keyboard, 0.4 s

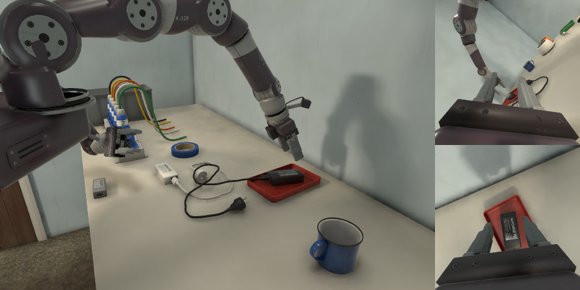R 229 353 801, 42 90 11, 25 1 -97, 64. L -253 304 782, 82 -24 -52, -6 87 -50, 46. Camera 465, -1 38 93, 100 1 0

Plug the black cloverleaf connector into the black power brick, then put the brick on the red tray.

R> a7 r24 s2
